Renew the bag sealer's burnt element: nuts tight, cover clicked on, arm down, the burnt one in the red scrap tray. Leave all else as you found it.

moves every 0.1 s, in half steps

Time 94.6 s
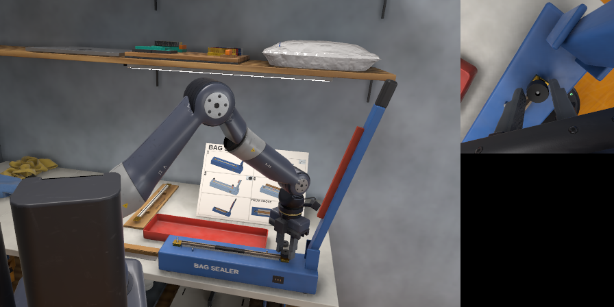C519 R543651466500600500564500423034e484536442

R500500500
R499500502500500500465
hold
hold
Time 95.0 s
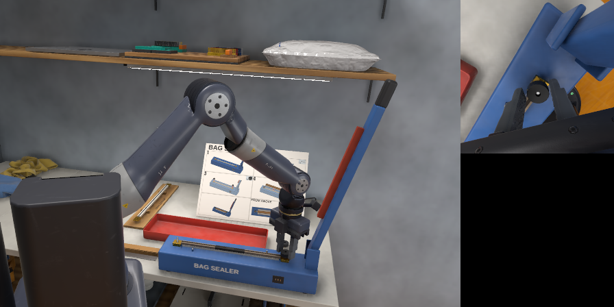C519 R543651466500600499563500423034e484536442

hold
hold
hold
hold
hold
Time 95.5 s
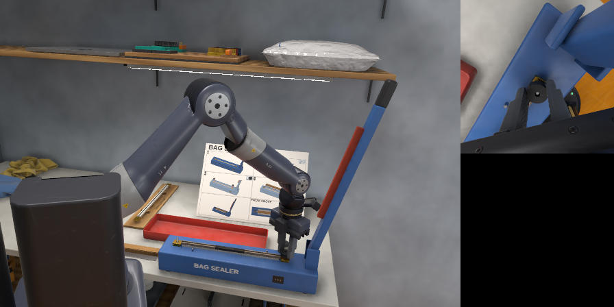C519 R543651466500600499564499423026e484536442

R498498499500498500500
R498498499500466500500
R498498499500420500500
R498498499500394500500
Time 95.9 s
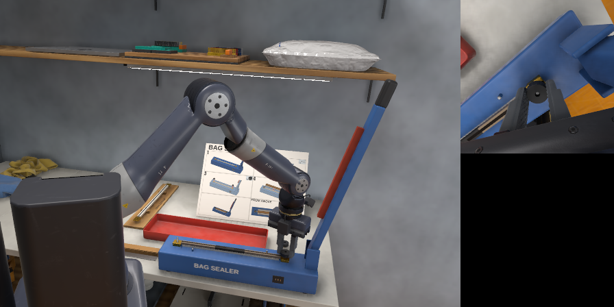C519 R543651466500600499589499454026e484536442

R498498499500388500500
R498498499500388500500
R498498499500388500500
R498498499499388502500
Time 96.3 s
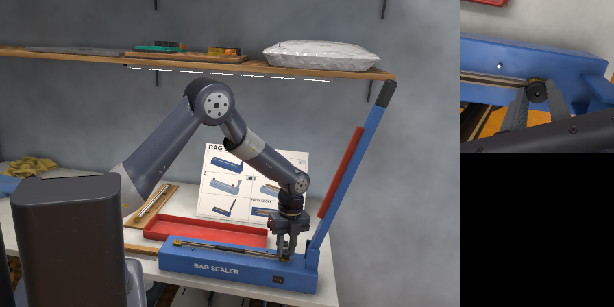C519 R543651466501600499593500536026e484536442

R500498500499388502500
R500498500499386502500
R500498500499388502500
R500498500499386502500
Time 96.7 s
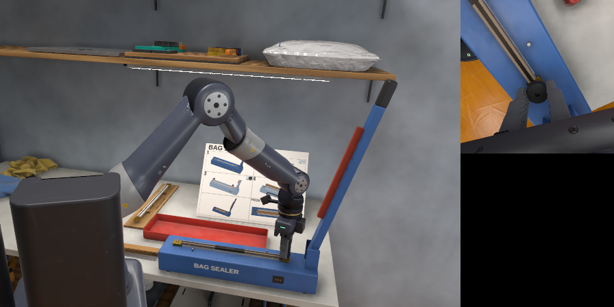C519 R543651466501600499534500594026e484536442

R502498501499386502500
R502498501499388502500
R502498501500390500500
R502498501500388500500
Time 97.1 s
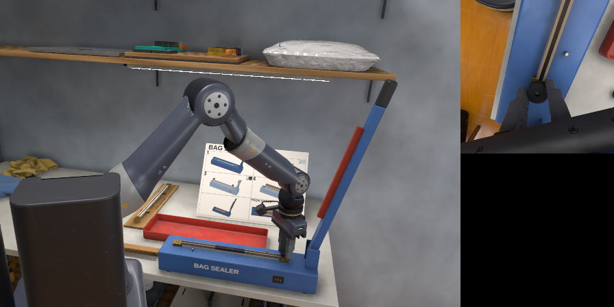C519 R543651466500600499452501587026e484536442

R501498503500388500500
R501498503500388500500
R501498503500388500500
R501498503500386500500
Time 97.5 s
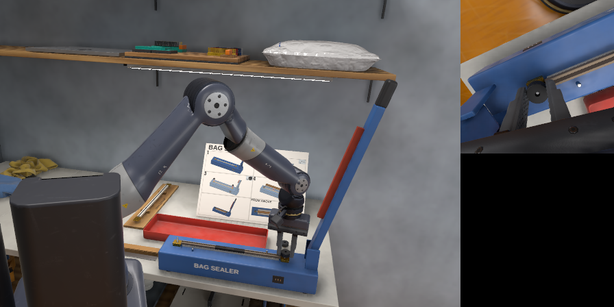C519 R543650466500600499402501520026e484536442

R500498504502388501500
R500498504502388501500
R498496504500388500500
R498496504499388502500
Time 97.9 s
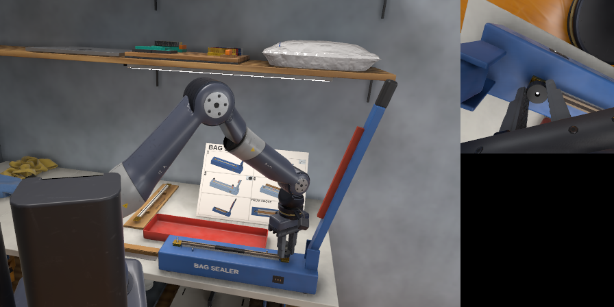C519 R543650466501600499420500440026e484536442

R498494504501388503500
R499496502502422501500
R497498501500468500500
hold
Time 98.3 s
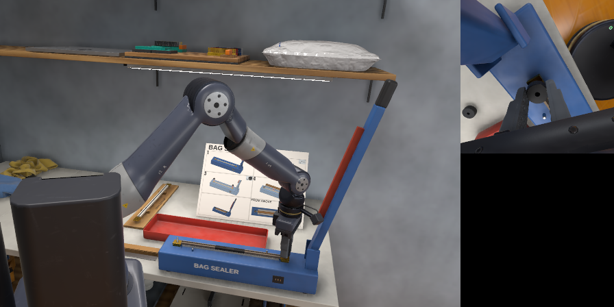C519 R543650466500600499455499410026e484536442

hold
R497490501
R497478501
R499462506502506501500
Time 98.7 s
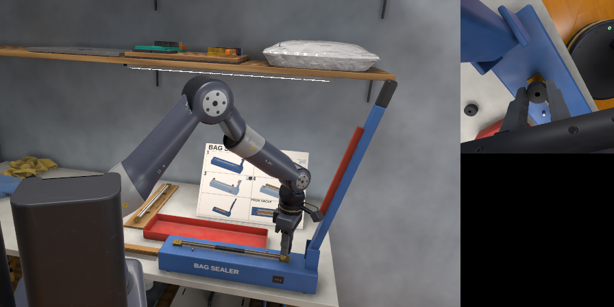C519 R543647466500600499455499411026e483535441

R498454513502516501500
R501462530500528500500
R502478546498538499500
R503500557498550499500
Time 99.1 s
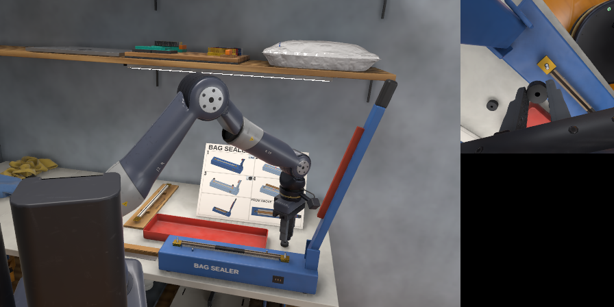C519 R544640474500600499435499424026e481533443

R505520563501564498500
R506536561501578498500
R504548555501588498500
R503558548501590498500
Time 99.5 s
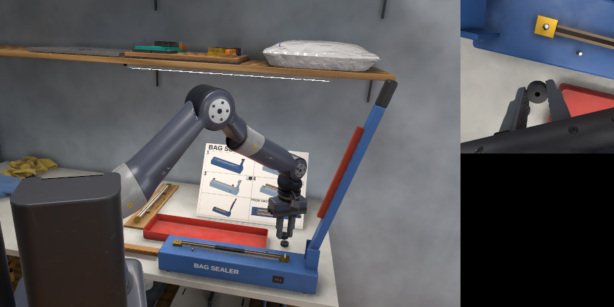C519 R545649487500600499403500475026e484541451

R504566542501588498500
R501572534501574498500
R500572522500556500500
R501560512502536501500
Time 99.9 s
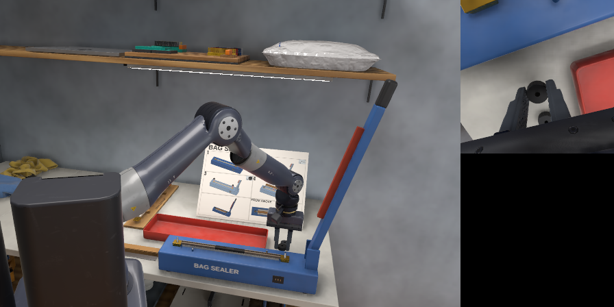C519 R546665494500600499403500525026e489552458

R498546504503522499500
R497528501501510498500
R498518499
R500508500
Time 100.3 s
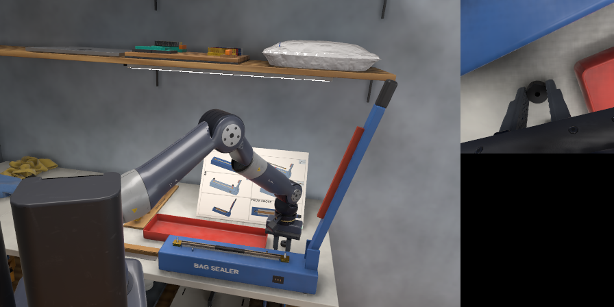C519 R546671494500600499405500532026e491557460

hold
hold
R498500499500500500518
hold
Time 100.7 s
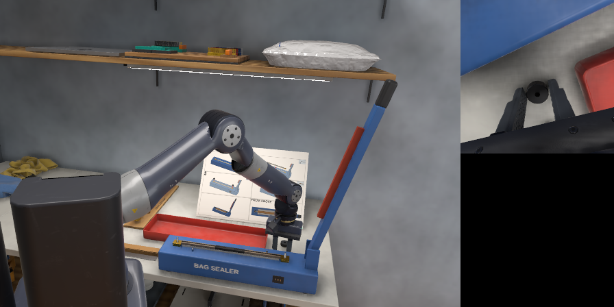C519 R546672494500600499405500532037e492558460

hold
hold
R498492499
R498482499
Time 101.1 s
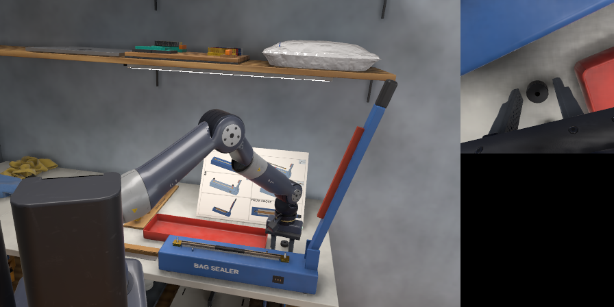C519 R546671494500600499405500532044e491557460

R495470497500504500500
R491456496500510500500
R478440491500524500500
R456428481500540500500
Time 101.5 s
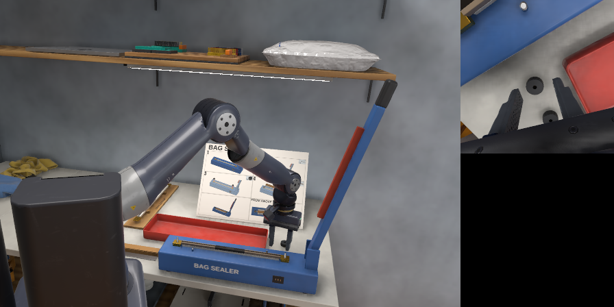C519 R542660493500600499410500545044e488550458

R438426472501558498500
R427430467500578500500
R422436464500592500500
R420442463500596500500
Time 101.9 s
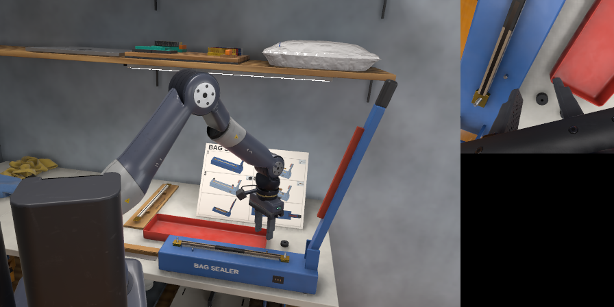C519 R526645485501600500452501588044e475533451

R418448462499592502500
R414452462499584502500
R417462464500568500500
R427474467500548500500
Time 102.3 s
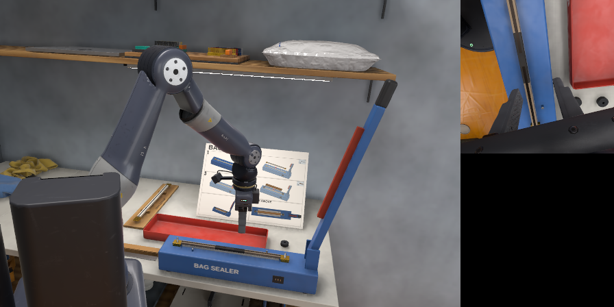C519 R509636477501600500508500600044e460520442

R445488475499528502500
R467502486499516502500
R486508493499508502500
R495504497
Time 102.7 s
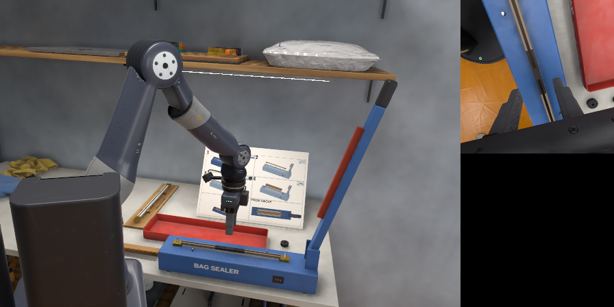C519 R502636474500600499519501598044e455517439

R498500499500500500500
hold
hold
R500510500500500500484
R500524500
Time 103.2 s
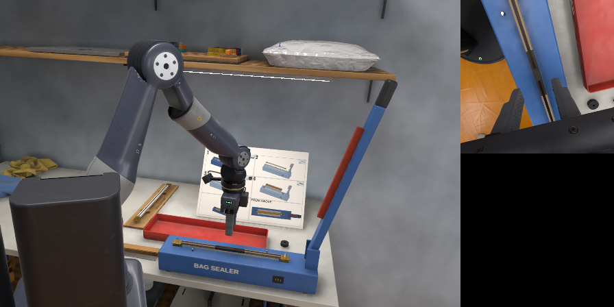C519 R502638474500600500519500598036e456517440

R501542498
R499556497
R498558499
R500548500
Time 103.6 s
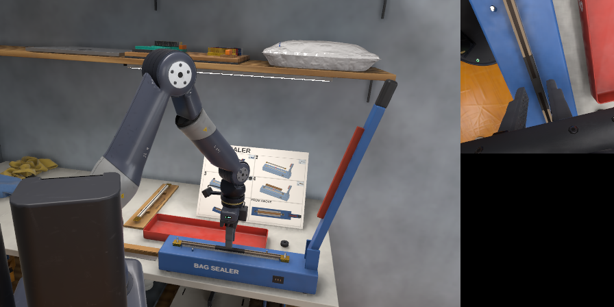C519 R502649474500600499519501598028e462521444

R500532500
R498522499
hold
R500502500
